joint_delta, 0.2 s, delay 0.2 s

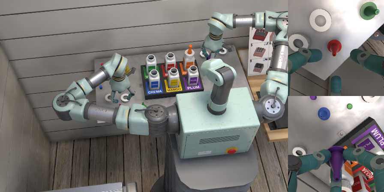R joints 113 28 -107 107 -103 93 118, 472 -106 178, 5 1 -100, -32 95 -1, 21, tips 0 -17 146, 18 10 147, -15 9 147. L joints 79 76 -75 134 -128 117 -91, 334 346 113, 0 -1 -100, -33 -94 0, 48, tips 0 32 146, 27 -16 146, -27 -16 146. Torso joints 393. Base. Camera -661 318 1497, 58 -5 -81, -11 -99 -2

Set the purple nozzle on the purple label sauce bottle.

R511401554505522520600485t500516492i479488488m522487486 L442524484500479429531501t500500500i500500500m500500500 B500500500
